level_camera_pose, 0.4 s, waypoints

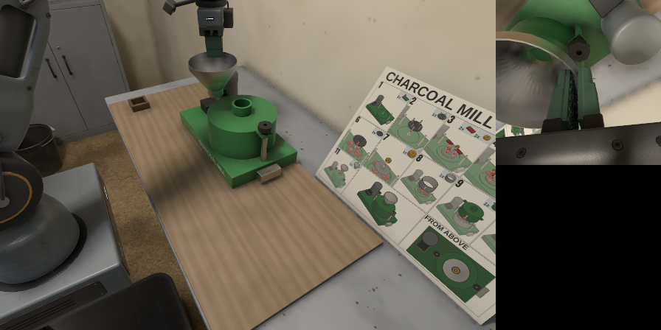R -80 263 710, 0 100 1, 0 -1 100, 5. Base. Camera 521, 0 67 74, 100 -1 0
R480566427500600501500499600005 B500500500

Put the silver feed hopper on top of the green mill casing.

R493564419500600500473500596000
